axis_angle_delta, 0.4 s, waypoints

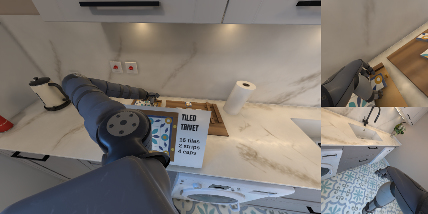R 425 -439 278, 0 0 -100, 100 0 0, 96, tips 15 -12 123, 21 106 124, 4 106 125, -13 107 122, -28 104 102. L 305 684 37, 21 0 -98, -60 -79 -13, 34, tips 15 -12 124, 14 -77 126, 7 -45 62, -10 -43 56, -22 -42 51. Base. Head 66 43. Camera 85 76 601, 30 67 -68, 91 -41 0

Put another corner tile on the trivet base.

right position: 0.0 0.0 0.0
left position: 1.2 1.4 0.3; rotation: 0.76 -0.65 0.00 5.2; gripper: 3.5; thumb: 0.0 0.1 0.0; index: 0.1 -0.4 0.0; middle: 0.0 0.1 1.0; ring: 0.0 0.2 0.8; little: 0.0 0.2 0.5
base: 0.0 0.0 0.0
